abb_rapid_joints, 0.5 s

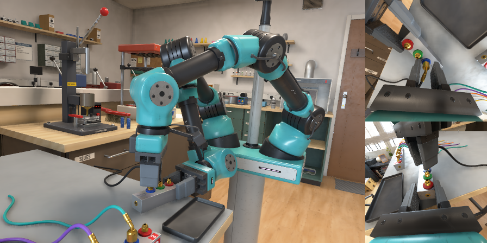R joints -14 64 114 -150 87 -20, 694 -10 23, 96 -24 -12, -25 -97 0, 35. L joints -24 65 62 -20 63 -30, 758 -32 60, 0 -1 -100, 90 43 0, 25. Camera 1176 273 268, -86 -48 -15, -50 87 6
T_ROB_R: MoveAbsJ [-14.3,64.1,114.4,-150.0,87.1,-20.1], vmax, fine, tool0;
T_ROB_R: g_MoveTo 34.7;
T_ROB_L: MoveAbsJ [-23.8,65.0,61.7,-20.4,63.0,-29.5], vmax, fine, tool0;
T_ROB_L: g_MoveTo 25.0;

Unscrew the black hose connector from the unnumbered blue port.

T_ROB_R: MoveAbsJ [-14.3,64.1,114.4,-150.1,87.0,-20.0], vmax, fine, tool0;
T_ROB_R: g_MoveTo 0.4;
T_ROB_L: MoveAbsJ [-23.8,65.2,61.5,-20.5,63.2,-89.0], vmax, fine, tool0;
T_ROB_L: g_MoveTo 21.0;
